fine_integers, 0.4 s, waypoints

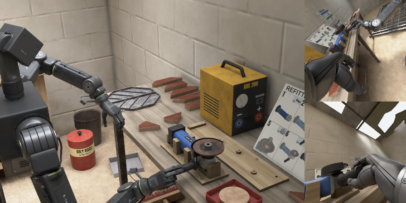R 530 -222 45, 100 1 0, 0 -72 69, 22, tips 15 23 104, 20 56 105, 5 58 105, -9 36 47, -18 35 43. L 437 192 64, 0 0 -100, -50 87 0, 62, tips 13 -2 104, 17 -76 105, 3 -77 105, -10 -77 102, -23 -76 91. Base. Camera -49 -1251 856, 39 82 -41, 89 -45 -5
53008,-22176,4521,17738,7183,17805,2180,1456,2251,10436,2032,5631,10502,507,5751,10478,-858,3555,4692,-1835,3515,4261,43682,19250,6439,8120,-30344,36,6192,1262,-219,10446,1724,-7625,10507,298,-7717,10482,-1036,-7694,10205,-2298,-7629,9123,0,0,0

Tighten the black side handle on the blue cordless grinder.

53003,-22179,4512,23433,-3238,23488,769,1534,3911,9931,1867,4784,10264,490,4897,10180,-864,3608,4695,-1815,3557,4266,43695,19140,6450,8196,-30334,-36,6288,1265,-212,10445,1723,-7640,10506,298,-7720,10478,-1035,-7710,10205,-2336,-7816,9047,-30,7,1
